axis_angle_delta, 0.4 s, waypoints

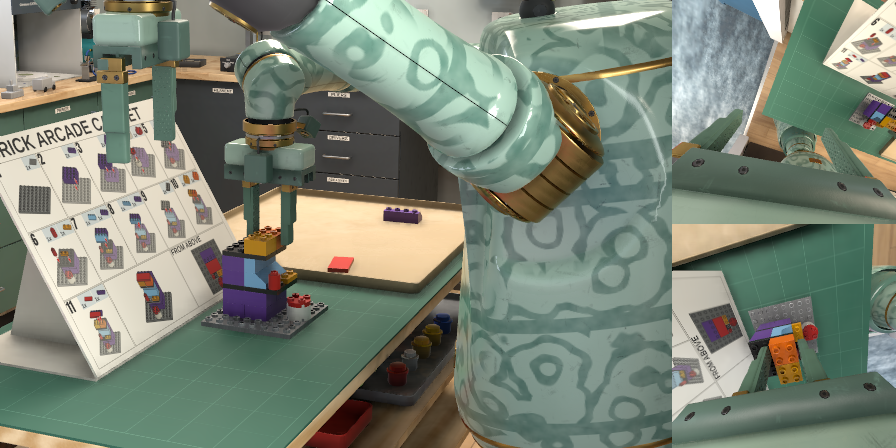R 423 -168 113, 0 0 -100, -98 18 0, 38. L 446 217 306, 0 0 -100, 0 -100 0, 110. Base. Camera 51 1220 499, 19 -95 -25, -98 -20 1

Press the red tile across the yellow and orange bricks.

right position: -0.1 -0.3 1.8; rotation: 0.72 0.68 -0.13 0.1
left position: 0.0 0.0 0.0
base: 0.0 0.0 0.0
